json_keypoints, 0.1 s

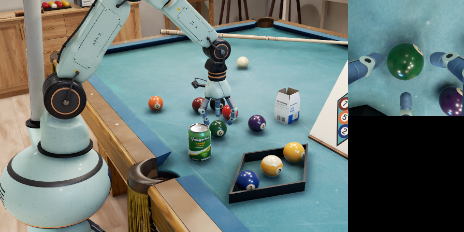R 468 -55 74, 1 0 -100, 100 -1 1, 73, tips 0 -44 147, 39 22 147, -39 22 147. Base. Camera -173 -1098 664, 37 83 -42, 90 -43 -6
{"arm": {"points": [466.1, -54.2, 193.7, 421.3, -53.9, 73.1, 514.0, -55.3, 74.3], "thumb": [0.0, -44.0, 146.8], "index": [38.7, 22.0, 146.8], "middle": [-38.7, 22.1, 146.5]}, "base": [0.0, 0.0, 0.000]}

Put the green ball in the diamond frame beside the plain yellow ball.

{"arm": {"points": [465.4, -55.0, 175.7, 424.9, -54.8, 55.1, 509.2, -56.0, 56.3], "thumb": [0.0, -39.0, 146.8], "index": [33.7, 20.1, 146.8], "middle": [-34.7, 20.1, 146.5]}}
